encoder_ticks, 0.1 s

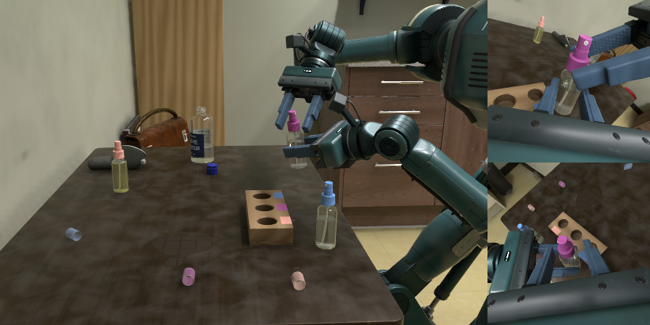R joints 80 37 -75 119 62 -66 -141, 476 -13 909, 49 49 -73, 70 -71 -1, 46. L joints 14 13 -26 121 -137 53 -3, 471 -14 861, 58 -78 -25, -74 -63 23, 32. Torso joints 265. Base. Camera 773 872 1111, -21 -93 -29, -98 22 0
2962,2470,1190,3398,2748,1297,447,46,2210,2197,1758,3423,486,2655,2010,32,265,0,0,2048

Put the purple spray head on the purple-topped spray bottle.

3030,2406,1182,3312,2887,1175,404,46,2217,2204,1746,3429,460,2658,1995,22,265,0,0,2048
